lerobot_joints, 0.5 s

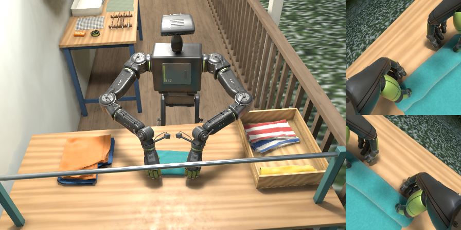R joints 76 28 -88 80 64 -59 49, 576 -78 838, -20 10 -98, 96 20 -17, 36, tips 15 21 124, 21 72 126, 4 73 125, -13 73 122, -28 75 109. L joints 80 28 -93 81 67 -57 51, 572 77 839, -20 -10 -97, -96 20 18, 36, tips 15 -21 124, 21 -73 125, 4 -73 125, -13 -73 122, -28 -75 109. Torso joints 393. Base. Camera 1587 90 2119, -75 -6 -66, -6 100 -3
{"right_j1.pos": 76.0, "right_j2.pos": 28.3, "right_j3.pos": -87.7, "right_j4.pos": 80.2, "right_j5.pos": 64.2, "right_j6.pos": -59.0, "right_j7.pos": 48.5, "right_grip.pos": 38, "right_thumb_x.pos": 14.9, "right_thumb_y.pos": 21.0, "right_thumb_z.pos": 124.1, "right_index_x.pos": 21.0, "right_index_y.pos": 72.0, "right_index_z.pos": 125.6, "right_middle_x.pos": 4.0, "right_middle_y.pos": 72.7, "right_middle_z.pos": 124.9, "right_ring_x.pos": -12.7, "right_ring_y.pos": 72.6, "right_ring_z.pos": 122.0, "right_little_x.pos": -27.8, "right_little_y.pos": 74.5, "right_little_z.pos": 109.4, "left_j1.pos": 79.6, "left_j2.pos": 28.4, "left_j3.pos": -93.2, "left_j4.pos": 81.2, "left_j5.pos": 66.8, "left_j6.pos": -56.7, "left_j7.pos": 51.2, "left_grip.pos": 38, "left_thumb_x.pos": 15.3, "left_thumb_y.pos": -21.5, "left_thumb_z.pos": 124.5, "left_index_x.pos": 20.8, "left_index_y.pos": -72.6, "left_index_z.pos": 124.9, "left_middle_x.pos": 4.0, "left_middle_y.pos": -72.6, "left_middle_z.pos": 125.4, "left_ring_x.pos": -12.8, "left_ring_y.pos": -73.1, "left_ring_z.pos": 121.9, "left_little_x.pos": -27.7, "left_little_y.pos": -74.6, "left_little_z.pos": 109.2, "t1.pos": 392.9, "forward.pos": 0.0, "left.pos": 0.0, "turn_left.pos": 0.0}

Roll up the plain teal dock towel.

{"right_j1.pos": 73.1, "right_j2.pos": 26.3, "right_j3.pos": -88.1, "right_j4.pos": 75.7, "right_j5.pos": 64.5, "right_j6.pos": -57.0, "right_j7.pos": 46.3, "right_grip.pos": 38, "right_thumb_x.pos": 14.6, "right_thumb_y.pos": 20.6, "right_thumb_z.pos": 124.0, "right_index_x.pos": 20.9, "right_index_y.pos": 72.0, "right_index_z.pos": 125.6, "right_middle_x.pos": 4.0, "right_middle_y.pos": 72.7, "right_middle_z.pos": 124.8, "right_ring_x.pos": -12.6, "right_ring_y.pos": 72.7, "right_ring_z.pos": 122.0, "right_little_x.pos": -27.7, "right_little_y.pos": 74.7, "right_little_z.pos": 109.4, "left_j1.pos": 76.6, "left_j2.pos": 26.6, "left_j3.pos": -93.3, "left_j4.pos": 76.8, "left_j5.pos": 67.4, "left_j6.pos": -54.9, "left_j7.pos": 48.8, "left_grip.pos": 37, "left_thumb_x.pos": 15.2, "left_thumb_y.pos": -21.6, "left_thumb_z.pos": 124.5, "left_index_x.pos": 20.8, "left_index_y.pos": -72.5, "left_index_z.pos": 124.9, "left_middle_x.pos": 3.6, "left_middle_y.pos": -73.3, "left_middle_z.pos": 124.8, "left_ring_x.pos": -12.8, "left_ring_y.pos": -73.2, "left_ring_z.pos": 121.8, "left_little_x.pos": -28.4, "left_little_y.pos": -74.4, "left_little_z.pos": 109.4, "t1.pos": 392.7, "forward.pos": 0.1, "left.pos": 0.0, "turn_left.pos": 0.0}
